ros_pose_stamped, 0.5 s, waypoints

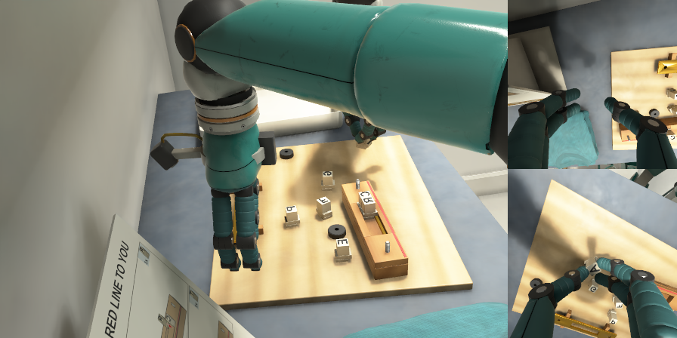R 441 -165 96, -1 0 -100, -58 82 1, 8, tips 0 -13 145, 12 14 147, -12 10 146. L 585 182 145, 0 3 -100, -3 -100 -3, 33, tips 0 26 146, 12 -25 147, -12 -24 146. Base. Camera 485 659 526, 15 -85 -51, -99 -10 -11
right_pose: {position: {x: 0.4406, y: -0.1655, z: 0.0963}, orientation: {x: 0.303, y: -0.953, z: -0.003, w: 0.005}}
right_gripper: {position: 0.0077}
right_thumb: {thumb_x: 0.0000, thumb_y: -0.0127, thumb_z: 0.1451}
right_index: {index_x: 0.0115, index_y: 0.0141, index_z: 0.1473}
right_middle: {middle_x: -0.0115, middle_y: 0.0101, middle_z: 0.1455}
left_pose: {position: {x: 0.5850, y: 0.1822, z: 0.1451}, orientation: {x: -1.000, y: 0.017, z: 0.000, w: 0.016}}
left_gripper: {position: 0.0328}
left_thumb: {thumb_x: 0.0000, thumb_y: 0.0256, thumb_z: 0.1459}
left_index: {index_x: 0.0115, index_y: -0.0246, index_z: 0.1466}
left_middle: {middle_x: -0.0115, middle_y: -0.0241, middle_z: 0.1465}
base: {forward: 0.0000, left: 0.0000, turn_left: 0.000}

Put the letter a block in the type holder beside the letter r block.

right_pose: {position: {x: 0.4382, y: -0.0338, z: 0.1009}, orientation: {x: 0.517, y: -0.855, z: -0.011, w: 0.024}}
right_gripper: {position: 0.0000}
right_thumb: {thumb_x: 0.0000, thumb_y: -0.0078, thumb_z: 0.1432}
right_index: {index_x: 0.0115, index_y: 0.0079, index_z: 0.1447}
right_middle: {middle_x: -0.0115, middle_y: 0.0099, middle_z: 0.1455}
left_pose: {position: {x: 0.5852, y: 0.1828, z: 0.1450}, orientation: {x: -1.000, y: 0.016, z: 0.000, w: 0.016}}
left_gripper: {position: 0.0326}
left_thumb: {thumb_x: 0.0000, thumb_y: 0.0257, thumb_z: 0.1459}
left_index: {index_x: 0.0115, index_y: -0.0251, index_z: 0.1467}
left_middle: {middle_x: -0.0115, middle_y: -0.0239, middle_z: 0.1464}
base: {forward: -0.0003, left: 0.0005, turn_left: 0.000}
